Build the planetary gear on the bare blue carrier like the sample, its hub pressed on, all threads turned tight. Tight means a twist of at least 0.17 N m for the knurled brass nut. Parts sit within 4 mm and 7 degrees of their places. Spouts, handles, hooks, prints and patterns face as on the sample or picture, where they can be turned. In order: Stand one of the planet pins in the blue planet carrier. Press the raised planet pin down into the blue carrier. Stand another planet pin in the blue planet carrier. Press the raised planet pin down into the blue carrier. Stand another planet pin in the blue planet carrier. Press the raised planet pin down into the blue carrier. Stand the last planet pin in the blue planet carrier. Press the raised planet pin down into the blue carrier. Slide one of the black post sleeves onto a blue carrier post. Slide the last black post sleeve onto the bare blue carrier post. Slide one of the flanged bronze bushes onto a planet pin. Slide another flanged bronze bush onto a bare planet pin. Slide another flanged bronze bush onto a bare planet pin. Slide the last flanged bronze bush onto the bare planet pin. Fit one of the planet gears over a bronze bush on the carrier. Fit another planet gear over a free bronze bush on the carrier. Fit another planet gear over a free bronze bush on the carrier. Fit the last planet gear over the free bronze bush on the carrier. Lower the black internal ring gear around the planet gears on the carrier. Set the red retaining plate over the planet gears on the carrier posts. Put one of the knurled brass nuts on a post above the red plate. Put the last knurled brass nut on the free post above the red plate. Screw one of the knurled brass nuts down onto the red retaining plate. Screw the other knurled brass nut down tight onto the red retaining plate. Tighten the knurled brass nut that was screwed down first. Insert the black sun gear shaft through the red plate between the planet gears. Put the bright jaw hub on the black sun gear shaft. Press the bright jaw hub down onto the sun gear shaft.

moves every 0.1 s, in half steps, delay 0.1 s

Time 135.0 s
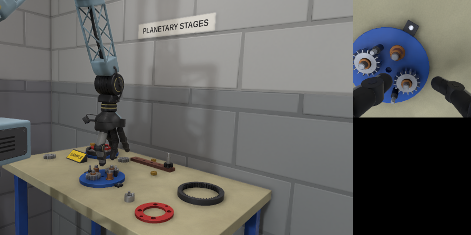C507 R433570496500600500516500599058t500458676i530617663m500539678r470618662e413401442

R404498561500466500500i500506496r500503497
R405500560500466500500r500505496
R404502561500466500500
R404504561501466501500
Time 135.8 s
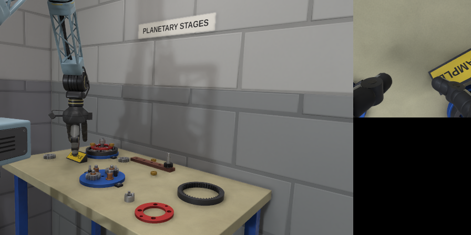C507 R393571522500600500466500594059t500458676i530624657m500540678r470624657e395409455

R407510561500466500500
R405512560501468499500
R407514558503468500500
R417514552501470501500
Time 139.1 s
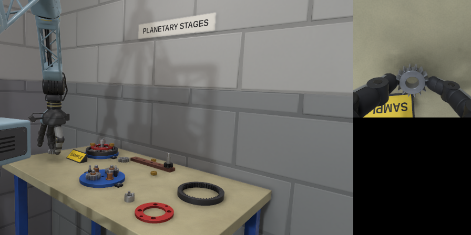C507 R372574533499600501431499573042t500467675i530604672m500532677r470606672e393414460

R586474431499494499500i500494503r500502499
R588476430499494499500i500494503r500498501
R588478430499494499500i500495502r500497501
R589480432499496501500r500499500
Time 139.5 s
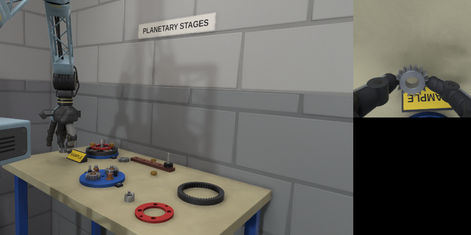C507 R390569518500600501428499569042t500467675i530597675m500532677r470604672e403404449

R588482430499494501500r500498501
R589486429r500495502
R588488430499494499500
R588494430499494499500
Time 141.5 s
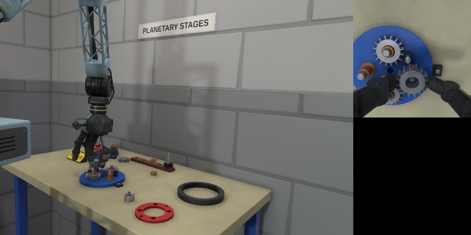C507 R428574488497600499422499563042t500467675i530595676m500532677r470595676e427401437

R500510500
R500508500
R500508500
R500510500
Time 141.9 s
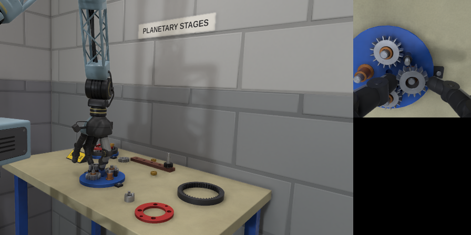C507 R428577488498600499422499563042t500466675i530595676m500532677r470595676e428403439

R500510500
R500510500
R500508500
R500508500
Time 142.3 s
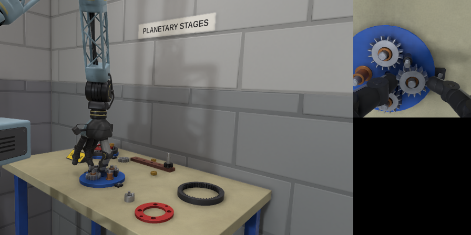C507 R428579488498600499422499563042t500467675i530595676m500532677r470595676e428404440

R500506500
R500504500
R499502499
hold
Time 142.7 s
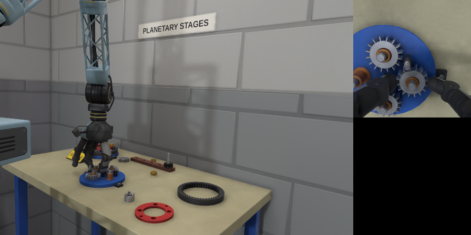C507 R428580488498600499422499563042t500466675i530595676m500532677r470595676e428405441

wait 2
Rt500510498m500485496
Rt500499500m500499500
R500500500m500501500
hold
Rt500500499
Rt500499500m500501500
Rt500496500m500503500
R500498500t500496500m500504500
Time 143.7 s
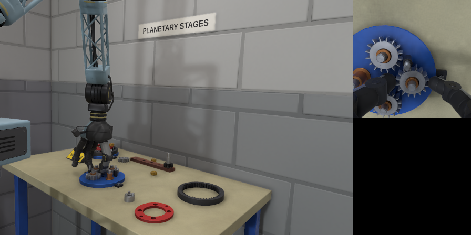C507 R428580488498600499422499563048t500464675i530595676m500535678r470595676e428405441

R500490500i500502499m500503500r500502499
R501478501i500512494m500501500r500512494
R505460514500508500500t500497500i500520489m500503500r500519490e492478477
R510448532500518500500i500520488r500522486e487476477
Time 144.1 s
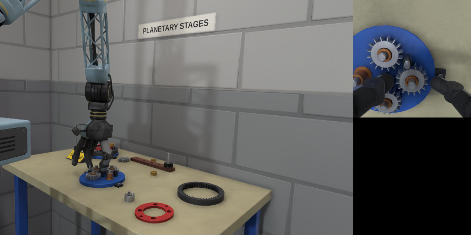C507 R428578488498600499422499563054t500460675i530598675m500538678r470598675e428404440

R515456552500526500500i500516489r500516488e488490492
R517474566500534500500i500511491r500509492e490506512
R519490574500538500500i500507494r500509492e490518528
R521496576500540500500i500504496r500509492
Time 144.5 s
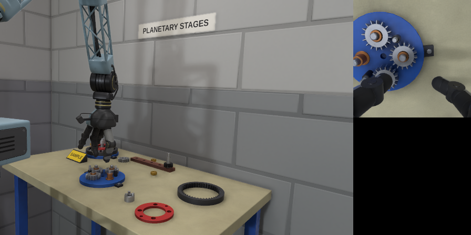C507 R431569500497600500437499578059t500458675i530621660m500540678r470618663e425403440

R522500575500540500500
R519506574501538499500r500505496
R519508574500538497500i500501499
R519510574500538497500r500500499
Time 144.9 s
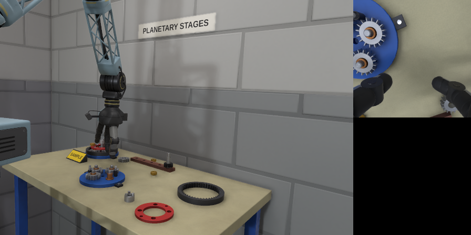C507 R436570516498600500462499593059t500458675i530624657m500540678r470625657e423409448

R519512574501538499500
R522516575501538499500
R518518570501536499500r500501500
R517520566501534499500
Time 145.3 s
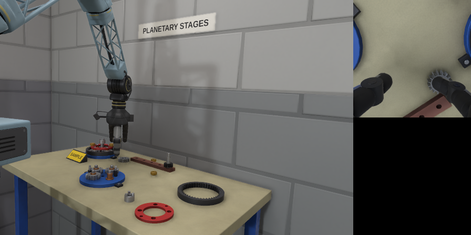C507 R440573532499600500490500599059t500458675i530624657m500540678r470624657e421418458

R515520554501528499500
R512520543501522499500
R507518529501514499500
R505516514501508499500
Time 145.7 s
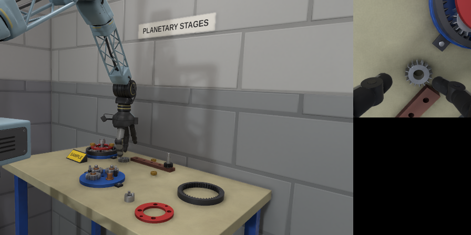C507 R443577543499600500509500600059t500458675i530624657m500540678r470625657e419426465

R503508506
hold
hold
R500500500
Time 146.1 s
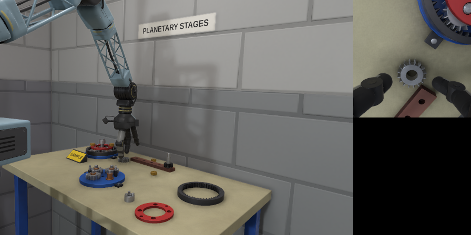C507 R443578544500600500511500599059t500458675i530624657m500540678r470624657e419427465

R500502500
R500512500
R499522499
R499526501
R499522501t500501500m500499500
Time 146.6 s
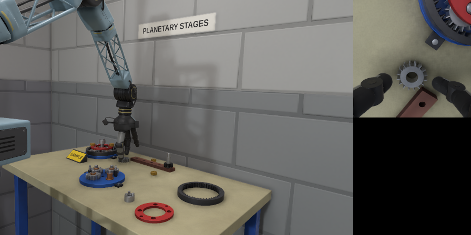C507 R443582544500600500511500599059t500458675i530624657m500540678r470624657e419429467

R500514500t500504500m500496500
R501508499m500495500
Rt500504500
Rt500504500m500496500
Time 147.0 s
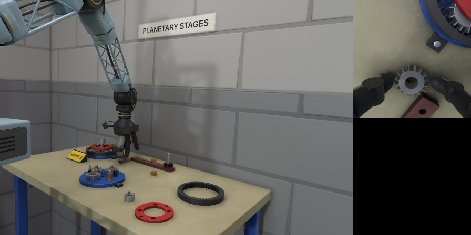C507 R443584544500600500511500599052t500461675i530624657m500537678r470624657e420431468

R499500499t500504500m500496500
Rt500504500m500496500
Rt500499500m500500501
Rt500505499i500498502m500490498r500499501
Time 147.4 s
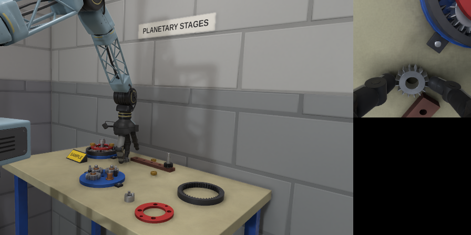C507 R443584544500600501511499599047t500464676i530624657m500534678r470624657e420431468

Rt500513497i500495504m500479494r500495504
Rt500519495i500493506m500470490r500491507
R500498500i500492506m500473490r500492506
R500484497t500520494i500492506m500471490r500492506
R500464494500504500500i500492506r500492505
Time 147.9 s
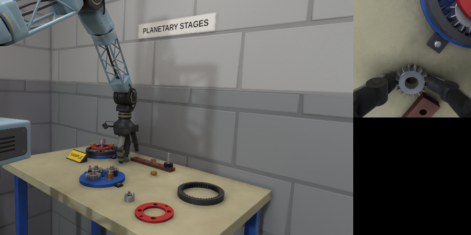C507 R443584544500600500511500599043t500465675i530616663m500531677r470616664e420430467

R501448480500518500500i500492505r500492505
R500442467500530500500i500492505r500492505
R502452458500538500500i500492505r500492505
R500462456500538500500i500492505r500492505
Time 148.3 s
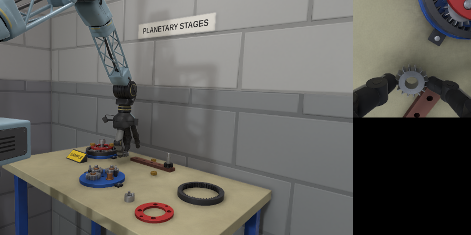C507 R443574539500600501526499596042t500465675i530607670m500531678r470606670e416420461

R502474455499538501500i500492504r500492504
R500478456499538501500i500491504
R500484456499538501500
R499486457500538500500r500497501
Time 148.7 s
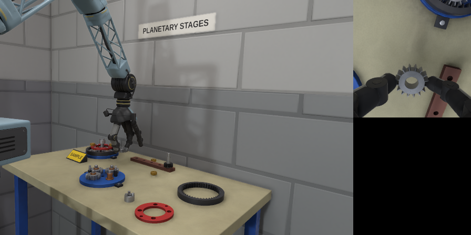C507 R444569531500600501549500587042t500465675i530598674m500531678r470598675e413415457

R502488458499540499500
R500488456499540501500
R500490456499538501500
R503490456500538500500
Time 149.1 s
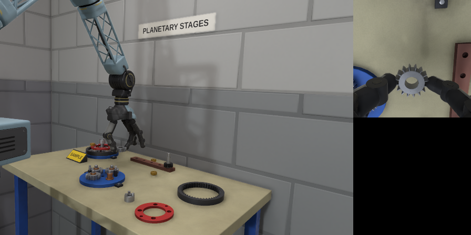C507 R443566521499600501575500566042t500465675i530595676m500531678r470595676e409408452

R500494456500538500500
R498494456499538501500
R500496456499538501500
R503496456500538500500
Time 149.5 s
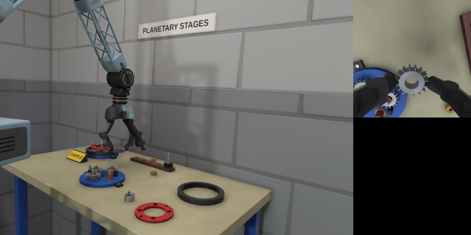C507 R444565512499600501590500543042t500465675i530595676m500531678r470595676e406405449

R500496456500538500500
R499496455499538499500
R500498456499538499500
R502500458500538500500
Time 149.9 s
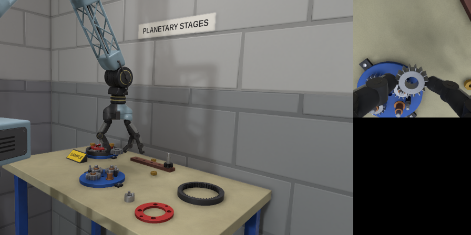C507 R444565502500600501599500515042t500465675i530595676m500531678r470595676e402401446

R500500456499538501500
R500502456499538501500
R499502457500538500500
R500502456500538500500
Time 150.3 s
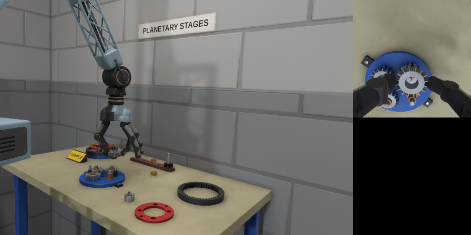C507 R444565493500600501599500487042t500465675i530595676m500531678r470595676e400399444

R500502456500538500500
R500504456500538500500
R500508456500538500500
R502510455500538500500
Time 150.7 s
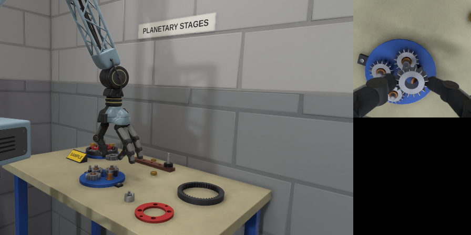C507 R444566484500600501592500460042t500465675i530595676m500531678r470595676e399398442

R502512460499536499500
R500514465499530499500
R498520477500520500500
R500524489
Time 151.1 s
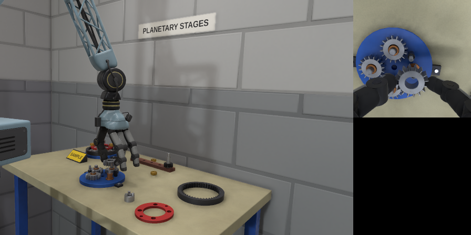C507 R444569476501600501579500439042t500465675i530595676m500531678r470595676e400398442

R502518496
hold
hold
R500498500
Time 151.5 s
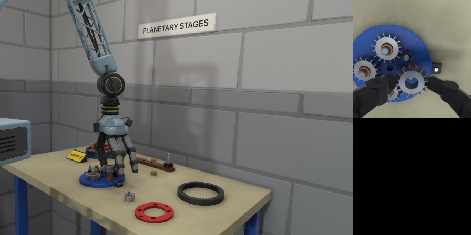C507 R444572475501600501578500437042t500465675i530595676m500531678r470595676e401399444

hold
R500502503
R500506503503500500500
R501510501
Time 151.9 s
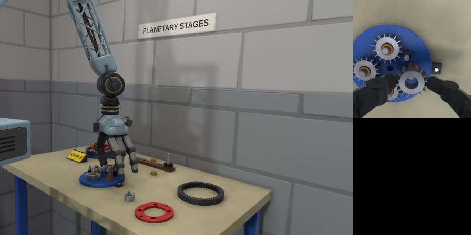C507 R444573476501600502578500437042t500465675i530595676m500531678r470595676e402400444

R503510500
R500510500
R499510501
R500510500
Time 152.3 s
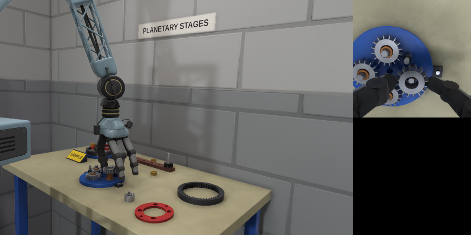C507 R444575476501600502578501438042t500465675i530595676m500531678r470595676e404401445

R500508500
R500508500
R500508500
R500510500
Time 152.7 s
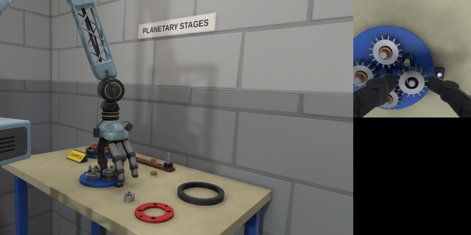C507 R444577476501600502578501437042t500465675i530595676m500531678r470595676e405402446

R499510501
R499510501
R499508501
R500506503
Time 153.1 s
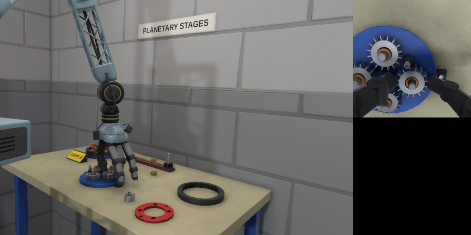C507 R444579476501600502578501438042t500465675i530595676m500531678r470595676e407404448

R501504501
R500502500
hold
hold
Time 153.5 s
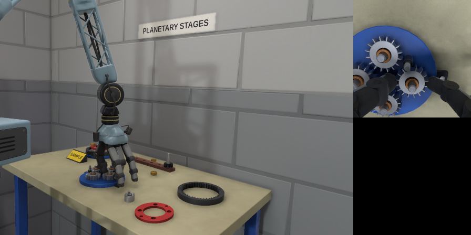C507 R444580476501600503578501437044t500465676i530595676m500532678r470595676e407404448

hold
Rt500511498m500484496
Rt500501500m500498500
R501498501t500499500m500501500
hold
R500498500t500499500
R500494500m500500499
R500482500t500496500i500502499m500504500r500502499
R500472500t500495500m500504500
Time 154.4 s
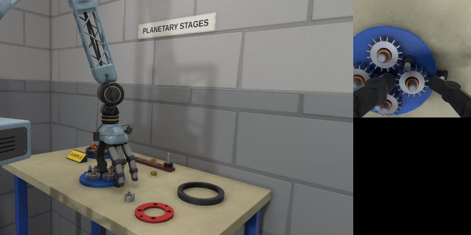C507 R444580476501600503578501437047t500463676i530595676m500534678r470595676e407404448

R499468499t500497500i500510495r500510495
R500468500i500519490r500516491
R500468500i500518490r500517490
R500470500i500515490r500515490
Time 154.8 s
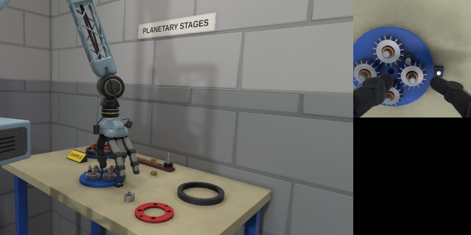C507 R444572476501600503578501437054t500460676i530609669m500537678r470607670e402399443

R500480500i500511491r500512492
Ri500509493r500509493
R500500500r500506495
hold
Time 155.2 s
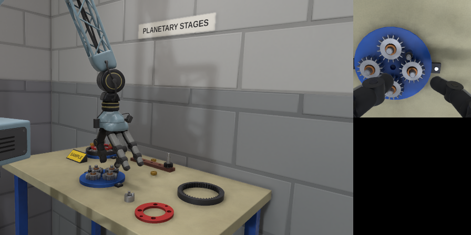C507 R444569476501600503578501437054t500460676i530623658m500538678r470622660e400397441

Rt500499500m500501500r500505495
Rt500487502m500513502r500504496
Rt500458501i500498501m500540500r500501498
Rt500437490i500496502m500555494r500499499
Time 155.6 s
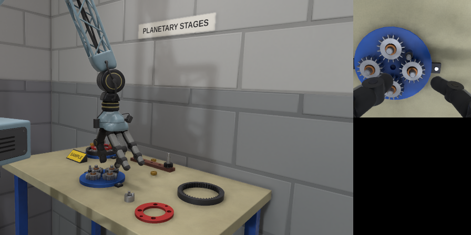C507 R444569476501600503578501437068t500454677i530624657m500545679r470621660e400397441

Rt500438481i500500499m500560484r500502497
Rt500456480i500497501r500503496
Rt500475485m500526486r500503496
Rr500503496
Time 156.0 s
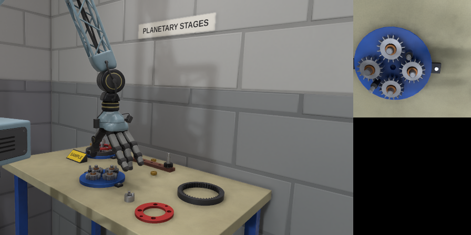C507 R444569476501600503578501437152t500393665i530621659m500606668r470617664e400397441

Rt500494495
Rt500497497r500505495
Rt500509508i500499501m500499501r500484509
R513494496500498500500t500512511i500494503m500494503r500478512
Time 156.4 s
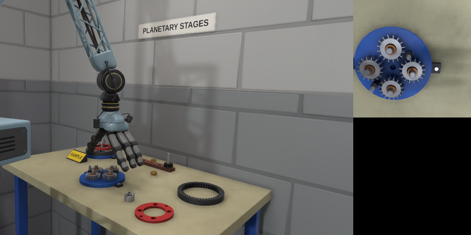C507 R444569476501600503578501437152t500381657i530618660m500618661r470615665e400397441

R529488493500496500500t500513510i500491505m500491505
R559486487499490499500t500512508i500489507m500489507
R586488481497484500500t500511508i500489508m500489508
R604492475499482501500t500511507i500489507m500489508
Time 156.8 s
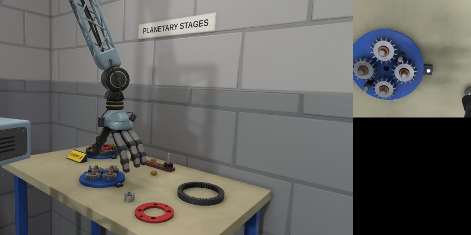C507 R453567474501600502581500442152t500395668i530608666m500608667r470593677e406397440

R610496472500482500500t500505503i500489507m500488508
R610498472499482499500t500505503i500489507m500490507
R609502473499482499500t500503502i500497503m500495503
R612504474499482499500i500496503m500497502
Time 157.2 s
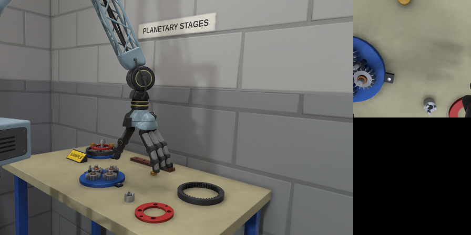C507 R476566469501600501589500454152t500402673i530596675m500595676r470593677e421400438

R613506472499480499500
R609510474499480499500
R607514475499482499500m500499500
R606518473499482499500e569538499
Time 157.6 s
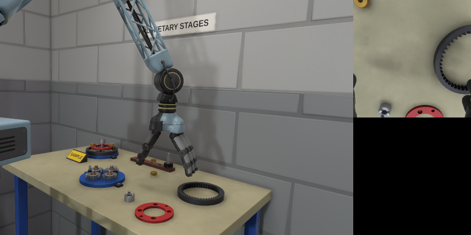C507 R499568463501600500594499467152t500405675i530593677m500593677r470593677e437406437

R606522473499482499500e569540499
R592530478499484499500e565542497
R573534482501488499500e558540498
R544532489501494499500e540530499
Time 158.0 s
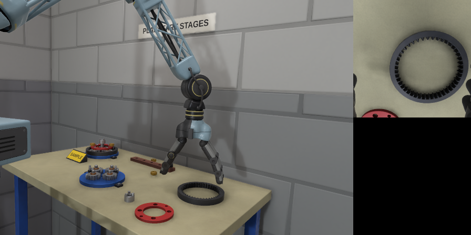C507 R520573458501600499598499479152t500405675i530593677m500593677r470593677e451415437

R520524495
R504514499500498497500
R500506500
R500500500500500500500
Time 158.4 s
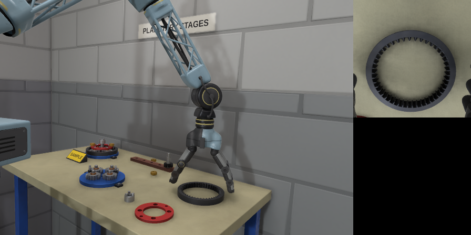C507 R524578457501600500598499482152t500405675i530593677m500593677r470593677e454418437

hold
hold
R497514497
R497526497
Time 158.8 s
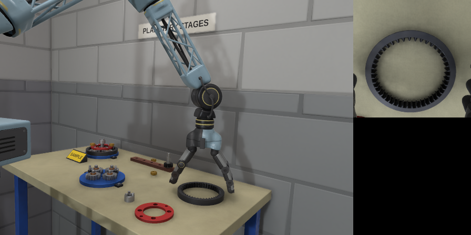C507 R524578457501600500598499481152t500405675i530593677m500593677r470593677e454418437

R497530497
R499522499t500502501i500496501m500499501r500496501
R499514499t500506501i500493501m500496501r500493501
R500508500
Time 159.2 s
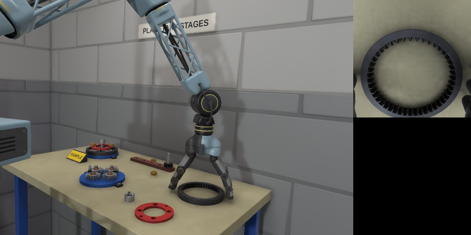C507 R524583456501600499598499481152t500406675i530591678m500592677r470590678e457421438

R500504500t500503500i500495500m500496501r500495500
Ri500495500m500495501r500496500
R500500500t500499500i500495500m500495500r500496500
Ri500495500m500495500r500496500
